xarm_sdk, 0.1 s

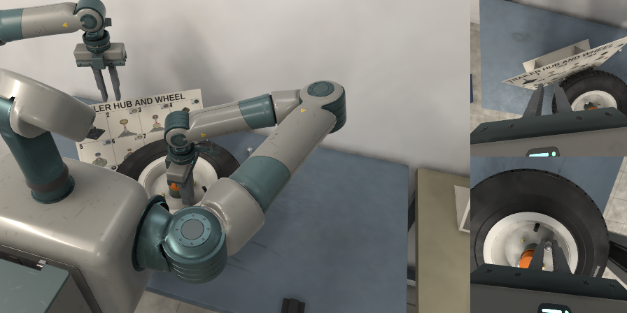R 384 -80 161, 0 -1 -100, -100 -5 0, 18. L 560 220 323, 0 0 -100, 34 -94 0, 27. Base. Camera -279 -412 1086, 67 20 -72, 29 -96 1
right.set_servo_cartesian([383.5, -80.0, 161.4, 179.8, -0.3, -87.2])
right.set_gripper_position(121)
left.set_servo_cartesian([560.1, 220.0, 322.8, -179.9, -0.1, 20.0])
left.set_gripper_position(177)
base.move(0.0, 0.0, 0.0)

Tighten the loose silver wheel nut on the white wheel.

right.set_servo_cartesian([378.7, -78.4, 161.7, 179.7, -0.4, -122.7])
right.set_gripper_position(1)
left.set_servo_cartesian([560.2, 220.1, 322.6, -179.8, -0.1, 20.0])
base.move(-0.2, 0.0, 0.0)
